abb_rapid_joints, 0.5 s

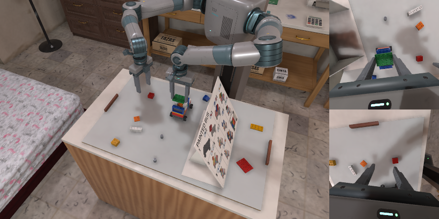R joints 91 19 -90 84 -89 91 144, 665 -59 1007, 0 0 -100, -98 -19 0, 69. L joints 111 30 -115 104 -76 73 93, 592 146 1021, -1 1 -100, 42 -91 -1, 63. Torso joints 737. Base. Camera 1184 730 1876, -43 -51 -75, -75 66 -2
T_ROB_R: MoveAbsJ [91.3,19.3,-89.6,84.0,-89.1,90.7,143.8], vmax, fine, tool0;
T_ROB_R: g_MoveTo 68.8;
T_ROB_L: MoveAbsJ [110.6,30.5,-114.9,104.2,-75.7,72.9,92.8], vmax, fine, tool0;
T_ROB_L: g_MoveTo 62.7;
Set_torso [737.4];
Set_base [0.0,0.0,0.0];

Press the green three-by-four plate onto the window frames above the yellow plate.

T_ROB_L: MoveAbsJ [108.3,30.6,-115.7,105.0,-78.6,70.5,93.6], vmax, fine, tool0;
T_ROB_L: g_MoveTo 52.7;
